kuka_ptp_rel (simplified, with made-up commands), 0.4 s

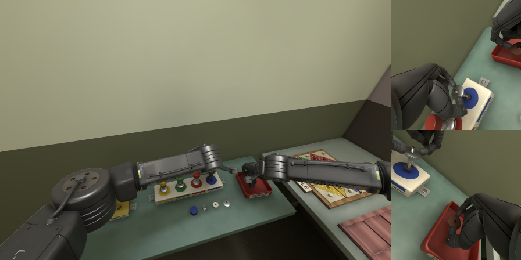R joints 95 78 -119 121 40 -50 71, 468 -336 797, 0 0 -100, 99 -11 0, 13, tips 14 21 90, 15 57 92, 5 38 54, -8 35 49, -18 34 45. L joints 79 -9 -94 72 47 -67 67, 519 -198 826, 0 0 -100, -92 40 0, 14, tips 14 -21 90, 15 -56 91, 5 -38 54, -8 -34 49, -18 -34 45. Torso joints 632. Base. Camera 137 -26 1321, 80 -22 -56, -27 -96 0

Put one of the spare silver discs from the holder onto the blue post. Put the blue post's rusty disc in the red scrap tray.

R: PTP_REL {A1 0.03, A2 0.10, A3 0.01, A4 0.19, A5 -0.09, A6 -0.10, A7 0.05}
R: GRIP(0.0)
L: PTP_REL {A1 0.46, A2 0.18, A3 0.63, A4 0.57, A5 0.28, A6 -0.71, A7 -0.19}
L: GRIP(0.0)
